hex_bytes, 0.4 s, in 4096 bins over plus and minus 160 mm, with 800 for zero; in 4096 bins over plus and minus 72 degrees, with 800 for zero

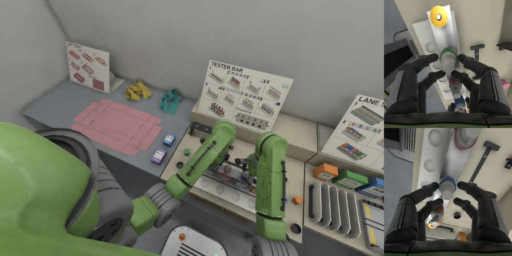R 256 703 269, 0 100 -1, 6 1 100, 35, tips 18 -25 147, 18 26 147, -18 19 145, -18 -18 145. L 108 704 323, 0 100 0, 63 1 78, 37, tips 19 26 147, 18 -27 147, -18 -12 144, -18 14 144. Base. Camera 851, 0 80 61, 100 0 0

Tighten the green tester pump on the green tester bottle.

84B8A48017FD8012B8BB48008008008008047F380082180C8007DE80285D8B07EA7FB7F92BABD98007F580D8008238018007C581180082C812800800800
